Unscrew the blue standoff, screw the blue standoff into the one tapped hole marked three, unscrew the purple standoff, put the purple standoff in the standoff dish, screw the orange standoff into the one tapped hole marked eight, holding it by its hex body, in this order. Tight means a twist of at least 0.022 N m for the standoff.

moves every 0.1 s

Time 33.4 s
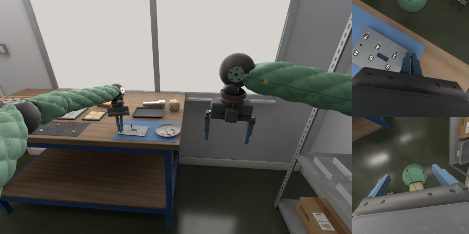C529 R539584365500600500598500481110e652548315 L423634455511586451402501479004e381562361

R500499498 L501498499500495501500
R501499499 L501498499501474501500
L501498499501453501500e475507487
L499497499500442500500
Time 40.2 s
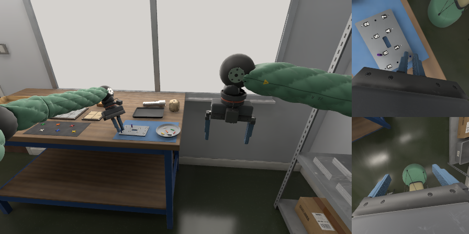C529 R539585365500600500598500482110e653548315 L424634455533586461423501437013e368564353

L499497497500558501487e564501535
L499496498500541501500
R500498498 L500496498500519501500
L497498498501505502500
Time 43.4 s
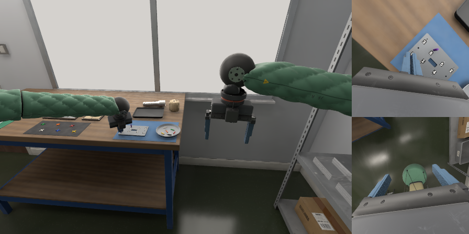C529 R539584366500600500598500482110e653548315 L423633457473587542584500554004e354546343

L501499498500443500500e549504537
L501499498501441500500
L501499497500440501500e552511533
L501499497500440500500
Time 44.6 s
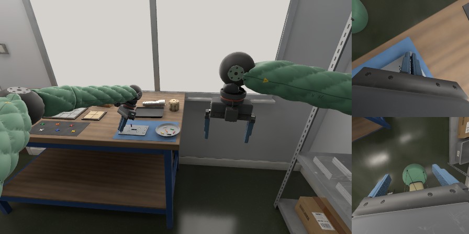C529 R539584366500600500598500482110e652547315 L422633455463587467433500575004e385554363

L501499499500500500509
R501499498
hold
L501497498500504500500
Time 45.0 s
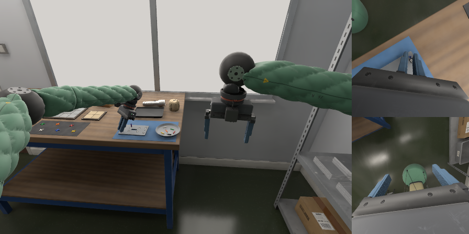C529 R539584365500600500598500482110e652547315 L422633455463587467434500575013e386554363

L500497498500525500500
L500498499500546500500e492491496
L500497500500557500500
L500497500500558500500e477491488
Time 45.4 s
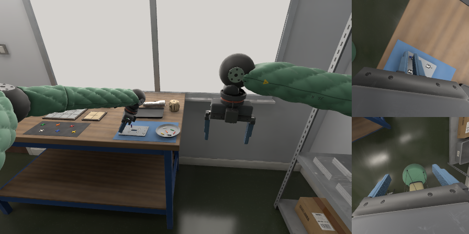C529 R539585365500600500598500482110e652548315 L422634456450587497495500600013e378551359

L499499500500559500500e471491483
L501499501500559500500
L501498501500558500500e465500477
L501498500500558500500
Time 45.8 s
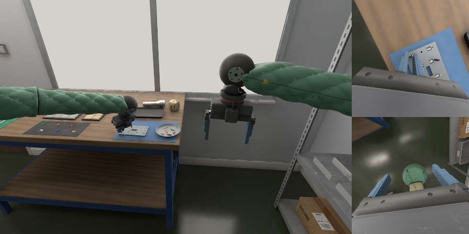C529 R539584365500600500598500482110e653548315 L422633456465586537573500568013e362546348

L502498499500554500500e467506475
L502499499499551499500
R501499499 L502498499500546499500e480501482
L501499499500540499500
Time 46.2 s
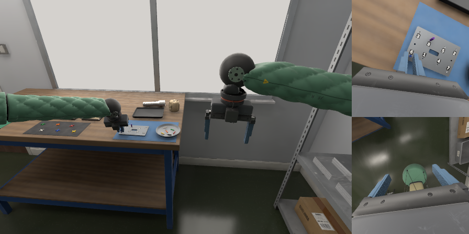C529 R539584366500600500598500482110e653547315 L424633456498586550600500503013e348546337

L501498500500536500500e491504492
L500498499500535500500
L501498499500534499500
L501499498500533499500e500510501
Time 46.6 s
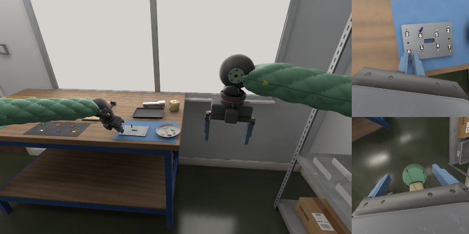C529 R539585366500600500598500482110e653548315 L424634457523587544588500453013e342549331

L501498499500533500500
L502497499500533500500
L502498498500534500500
L502498498500534500500
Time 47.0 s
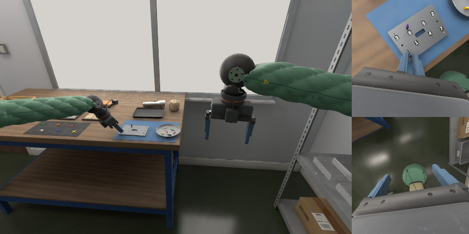C529 R539585366500600500598500482110e653548315 L424634456541587528556500417013e342554331

L501498498500535500500e517517518
L501498498500539500500
L501497498500542500500e530514529
L502498497500546500500
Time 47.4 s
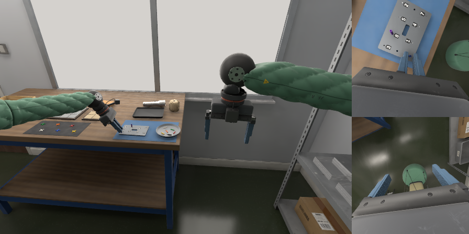C529 R539584366500600500598500482110e653548315 L424634456550587500500500400013e348560338

L501498497500550500500e546513538
L500499497500552500500
L501497498500553500500e559507540
L500498497500553501500e562500539
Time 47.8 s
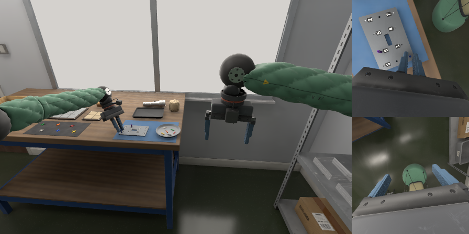C529 R539585365500600500598500482110e653548314 L424634455537586465431501427013e365563351

L500497497501555501500
L499497498501553501487e557502530
L500497498500535501500
R500498499
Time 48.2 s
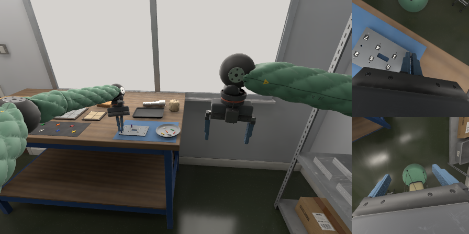C529 R539585365500600500598500481110e652548314 L423634455511586451402501480004e381561361

hold
R499498498 L499497499500496501500
L501498499500476501500e499508499
R502499499 L501498499501454501500
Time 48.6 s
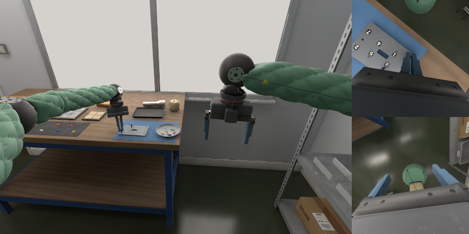C529 R538584365500600500598500482110e652547315 L423634455521587454409500458004e379561360

R501499499 L499498499501443500500e462506480
L500498499500440500500
L501498500500443500500e460500472
R502499499 L501498500500444500500
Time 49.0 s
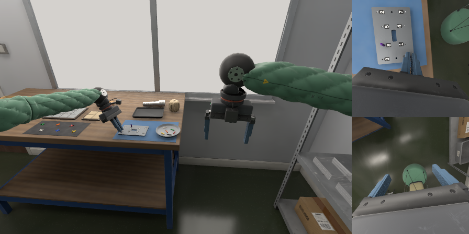C529 R539584365500600500598500482110e653548315 L424634456548587486472500404004e359560347

Re497504503 L501498500500449500500e470495476
L501498500500453500500
L501498500500456500500e485490486
L500499499500461500500
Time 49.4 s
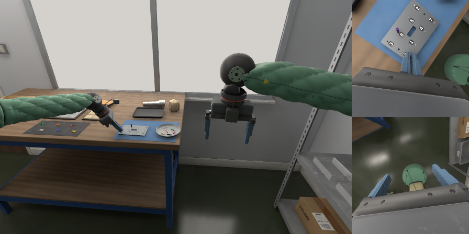C529 R539584366500600500598500482110e653547315 L424633456546586520538500408004e345555335

L500498499500465500500
L500498499500466500500e501484500
L500498499500466500500
L500498498500468500500
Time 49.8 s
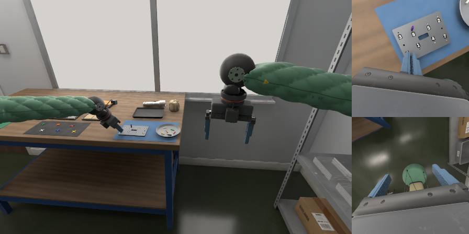C529 R539584366500600500598500482110e653548315 L424634457534586537574500433004e342548331

L500498499500468500500e509495509
R500498499 L500498499500468500500e508505509
L500499499500467500500
L501498498500466500500
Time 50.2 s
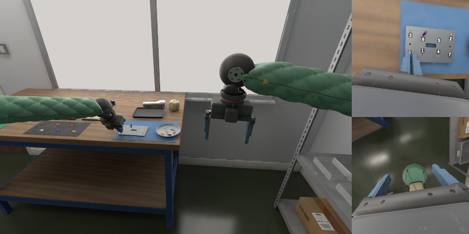C529 R539584366500600500598500482110e653548315 L423633457510586549598500481004e344547332

L501498498500464500500
L501498499500460500500
L500498499500455500500e533499530
L501498498500451500500
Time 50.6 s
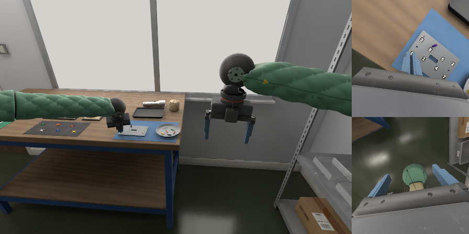C529 R539584366500600500598500482110e653548315 L423634457484587547595500532004e351546340

L501498498500445500500e547500537
L501499498500442500500
L501498498500442500500e552508536
L501498497500440500500
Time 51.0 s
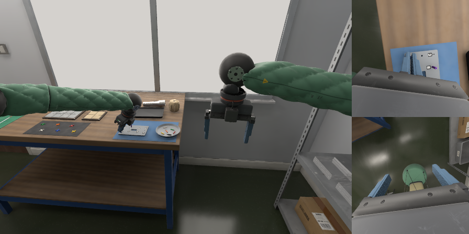C529 R539584366500600500598500482110e652548315 L422633456453587515530500595004e368546353

L501498497500441500500e549518530
L502498496500441500500
L502498496500440500500e543523523
L502498496500447500500e536523519
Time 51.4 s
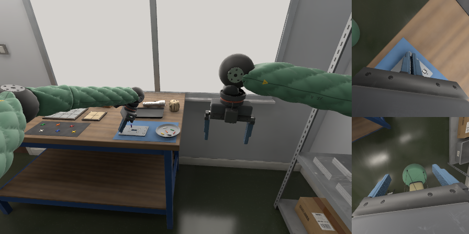C529 R539585365500600500598500482110e652548315 L422634455458587473447500585004e383552361

L502498498500470500500e524515511
L501498498500491500500
hold
hold
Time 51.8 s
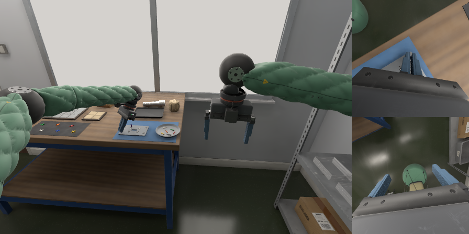C529 R539584365500600500598500482110e652548315 L422634455463587467433500575004e386554363

L501498499500500500510
R501499499 L501498499500500500509
hold
hold
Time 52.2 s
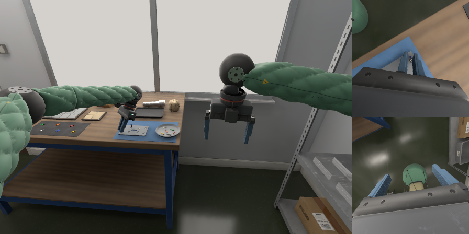C529 R539584365500600500598500482110e652548315 L422634455463587467434500575013e386554363

L501498498500507500500
L500498499500529500500
L499497500500549500500e491489495
L499497500500557500500
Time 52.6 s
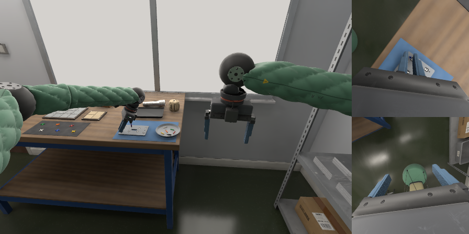C529 R539584365500600500598500482110e652547315 L422633455451587488476500597013e382550360

L500497500500559500500e475489486
L500498500500560500500
R500499499 L501498500500558500500e466497479
L501500500500559500500
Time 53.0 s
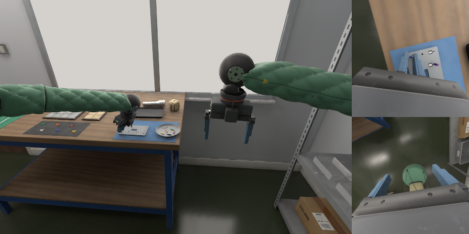C529 R539584366500600500598500482110e652548315 L422633456460586530560501580013e366545351

L502499500500558499500e463504474
L501498500500554499500
L501497499500551499500e473505478
L502499499500544500500e482502484
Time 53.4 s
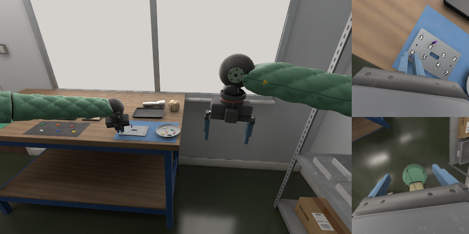C529 R539585366500600500598500482110e653548315 L423634456492587549599501514013e350546339

L502498500500540500500e489499489
R502499499 L501498500500537499500
L500497499500535499500
L500498498500533499500
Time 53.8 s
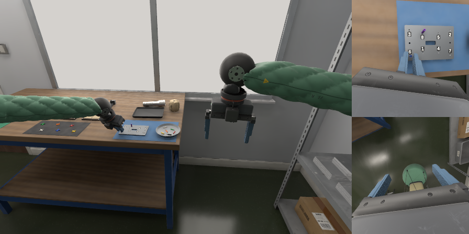C529 R539584366500600500598500482110e653548315 L423633456519587546592500462013e343546332

L502498499500532500500
L501498499500532500500
R501499499 L502498498500532500500
L502499498500533500500
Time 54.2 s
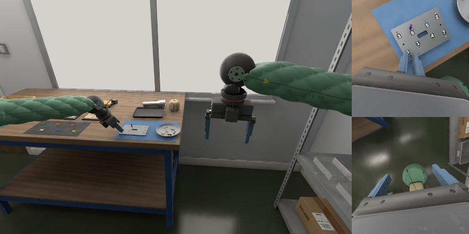C529 R539584366500600500598500482110e653548315 L424633456538587533565500424013e341552331

L502498498500535500500
L501498498500536500500e518516519
L501498498500539500500
L501497498500542500500
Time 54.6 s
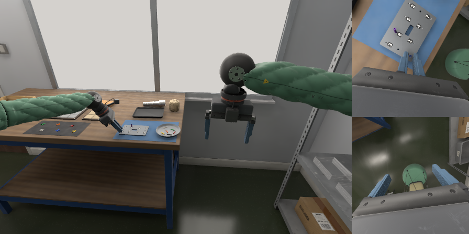C529 R539584366500600500598500482110e653548315 L424633456549587508516500401013e346559336

L501498497500546500500e538514534
L501498497500551500500
L501498498500554500500e557509543
L501499497500556501500
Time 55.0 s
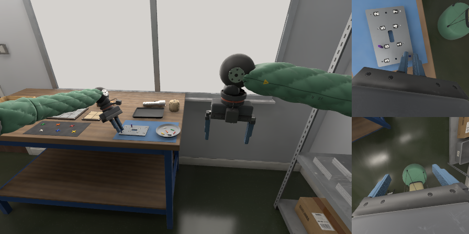C529 R539585366500600500598500482110e653548315 L424634455542586472444500417013e361563348

L501496498500559501500e567505540
L500498497500560501500e566504537
L499497498500549501487
R500498498 L499496498500525501500
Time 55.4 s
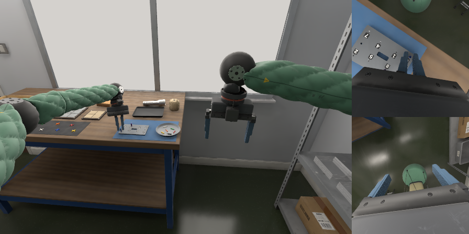C529 R539583365500600500598500481110e652547314 L423633455512586451403501478006e380562360

hold
L498498498
L501498499501489501500
L502498499501467501500e490505495
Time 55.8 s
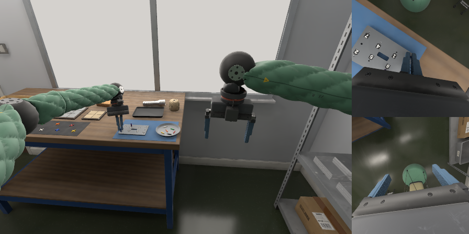C529 R539583365500600500598500481110e652547315 L424633455516587453405500468004e380562360

L501498499500449500500
L500498499500441500500e461507478
L500499500500441500500
L501498500500442500500e459499470
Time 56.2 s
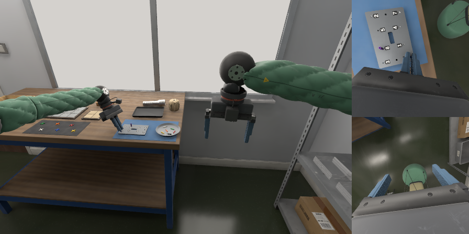C529 R539583365500600500598500482110e653547315 L424633456546587481461500408004e361562349

L501498500500446500500
L501498500500451501500
R502501499e497506503 L500499500500453500500e479493481
Re497504503 L500498499500457500500
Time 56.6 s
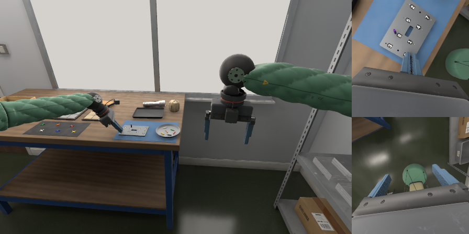C529 R539584366500600500598500482110e653548315 L424633456548586515530500405004e346559336

L500498499500462500500
L500498499500465500500
L500498499500467500500
L500498499500467500500e505486504
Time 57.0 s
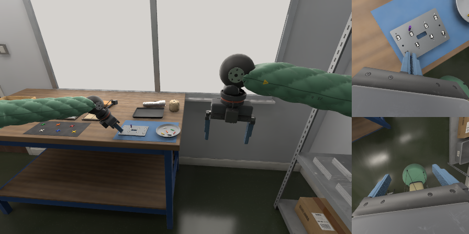C529 R539585366500600500598500482110e653548315 L424634457536586535569500427004e341554331

L501498499500467500500
L501498498500467500500
L501498498500467500500e512500513
L500498499500465500500
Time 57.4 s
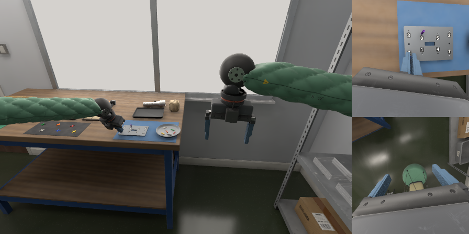C529 R539585366500600500598500482110e653548315 L423633457516586548595500468004e343549332

L500498499500465500500e519498519
R500499498 L501498499500463500500
L501498499500458500500e530496527
L500498499500454500500
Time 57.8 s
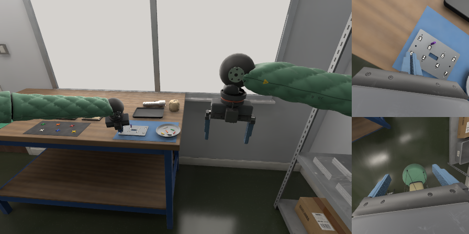C529 R539584366500600500598500482110e653548315 L423633457488587549597500523004e350546339

L500498498500448500500e543501536
L500498498500443500500e549501538
L501498498500440500500
L501498497500441500500e552512535
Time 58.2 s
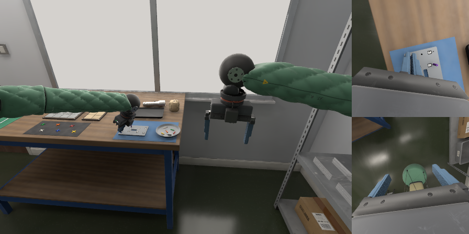C529 R539585366500600500598500482110e652548315 L422633456454587520541500591004e366546351

L502498496500441500500
L502498497500440500500e549518528
L502498496500440500500
L502498497500441500500
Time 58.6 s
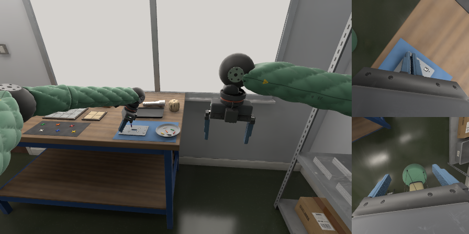C529 R539584365500600500598500481110e652548315 L422633455455587478455500589004e381551361

L501498497500457500500e530520515
L501498498500483500500
hold
hold
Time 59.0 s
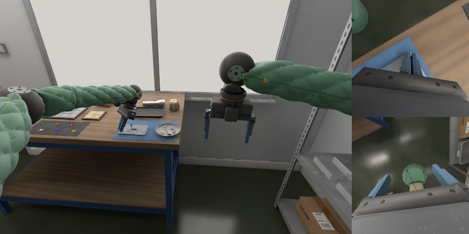C529 R539584365500600500598500482110e652547315 L422633455463587467434500575004e386554363

L502498498500500500510
L502498499500500500509
hold
hold
L500497498
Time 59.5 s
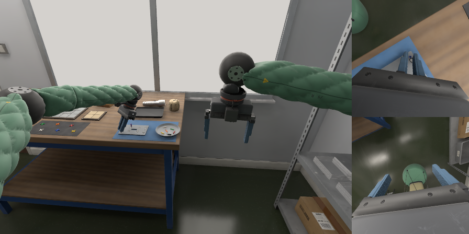C529 R538584365500600500598500482110e652547315 L422633455463587467434500575013e386554363

L500497498500517500500
R501498499 L500498499500541500500
L500498500500555500500e485489492
L499498500500559500500
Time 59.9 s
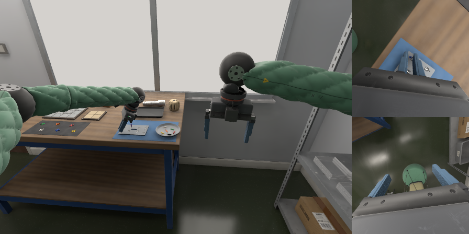C529 R539584365500600500598500482110e652547315 L422633455451587489478500598013e379550359

L500497500500558500500e473488484
L500499500500559500500
L501498501500559500500e465496477
L501499500500559500500
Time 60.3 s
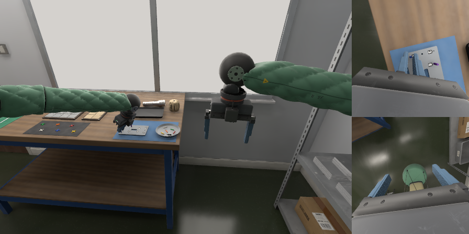C529 R539584366500600500598500482110e652548315 L422633456460586530560500580013e363545350

L501499499500556499500e465504474
L501498499500552499500
L502497500500548499500e476506480
L502499500500542500500e484503486
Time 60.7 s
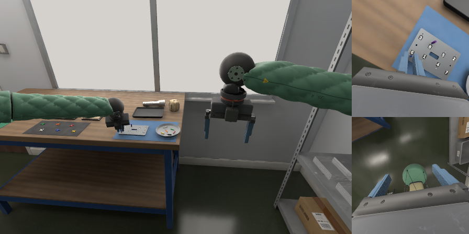C529 R539584366500600500598500482110e653547315 L423633456488587549597501523013e348546337

L501498500500538500500e490502491
L501499499500536499500
L500498499500534499500
L501498499500533499500e500509501
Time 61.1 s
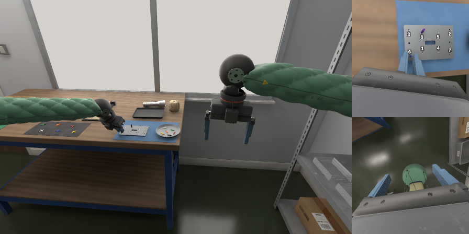C529 R539585366500600500598500482110e653548315 L424634456519587546592500462013e342549332

L501497499500532500500
L502497498500533500500
L502498498500534500500
L501499498500535500500
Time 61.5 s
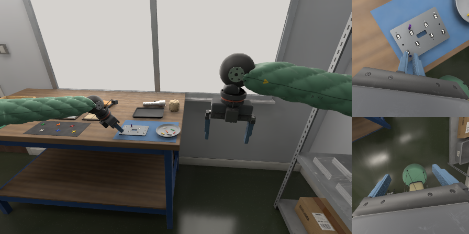C529 R539584366500600500598500482110e653548315 L424633457538587532564500423013e342553331

L501498498500534500500e516518518
L501498498500537500500
L502498497500542500500e528515527
L501498497500545500500
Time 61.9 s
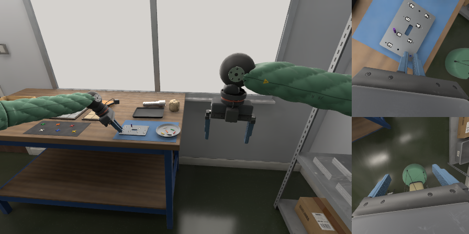C529 R539584366500600500598500482110e653548315 L424634456550587507514500401013e348559337

L501497498500549500500e544513537
L501499497500552500500
L502498498500553500500e559508542
L500498497500552501500e561500540
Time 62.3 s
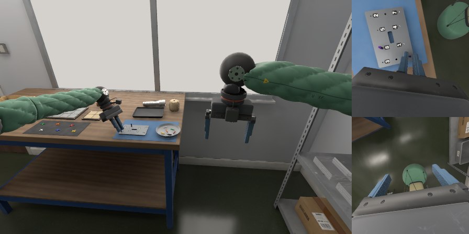C529 R539584366500600500598500482110e653548315 L424634455542586471443500418013e364563351

L500497497501553501500
L499497497501557501487e561501533
L499497498500542501500
L499496499500520502500
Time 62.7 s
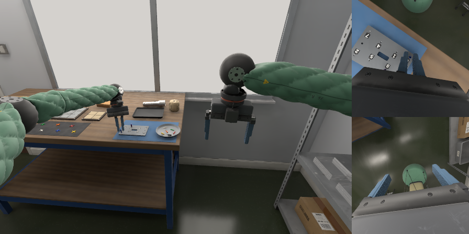C529 R539585365500600500598500481110e652548314 L424634455513586451403501476013e381560361

hold
R499498498
hold
L501498499500499500500
